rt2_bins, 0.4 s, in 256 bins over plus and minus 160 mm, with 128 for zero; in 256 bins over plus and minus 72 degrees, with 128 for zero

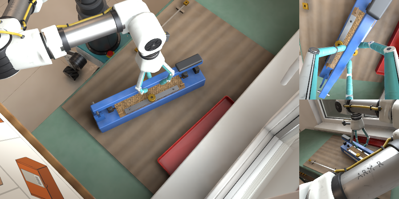R 532 -252 152, 0 0 -100, 87 -50 0, 42, tips 0 -16 200, 27 17 199, -30 18 199. Base. Camera 818 -594 1136, -24 27 -93, 82 57 -5

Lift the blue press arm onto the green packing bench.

0 171 177 135 128 128 138 216 128 128 128 128 128 128 127 128 128 128 128 128
